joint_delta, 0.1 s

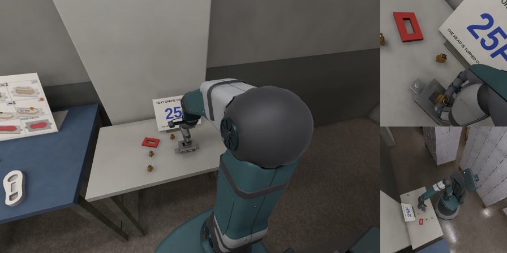R joints 12 0 126 41 -3, 423 -61 879, -40 5 -92, 91 -14 -40, 0, tips 17 49 120, 17 74 109, 6 44 75. Torso joints 467. Base. Head -27 44. Camera 13 136 1423, 64 -33 -69, -45 -89 0

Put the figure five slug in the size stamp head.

R501490514480499500t501507497i501496499m500500501 B500500500
